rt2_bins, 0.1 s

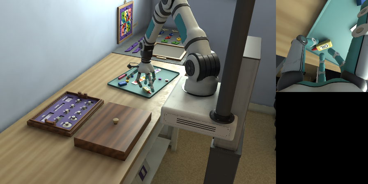R 437 -383 58, 0 1 -100, -47 -88 -1, 40, tips 0 -30 146, 113 -37 128, 16 22 147, -16 22 147, -111 -36 131. Base. Camera -78 1132 866, 30 -83 -48, -93 -36 4

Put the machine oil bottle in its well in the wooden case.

0 125 125 125 127 127 117 194 128 127 130 130 127 126 130 131 130 126 131 130 126 127 126 128 128 128
